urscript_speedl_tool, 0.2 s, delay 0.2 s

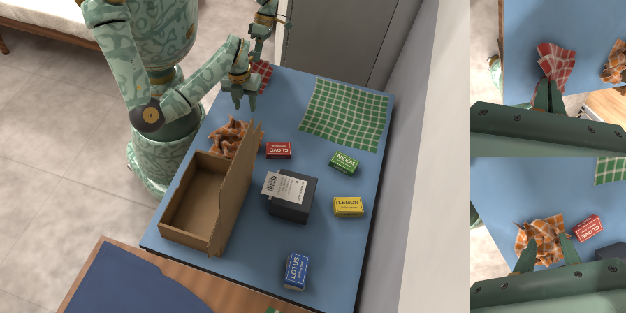R 34 944 833, 15 99 -6, 93 -16 -34, 40. L 79 998 1107, -17 88 -44, -31 -47 -83, 4. Base. Camera 1063, 0 83 56, 100 0 0

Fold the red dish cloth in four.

speedl(in_tool([0.000, 0.000, 0.000, 0.00, 0.00, 0.00]), a=5) # right
rq_move(162) # right
speedl(in_tool([0.003, -0.085, 0.009, -0.30, 0.02, 0.01]), a=5) # left
rq_move(246) # left
set_base([0.000, 0.000, 0.00])
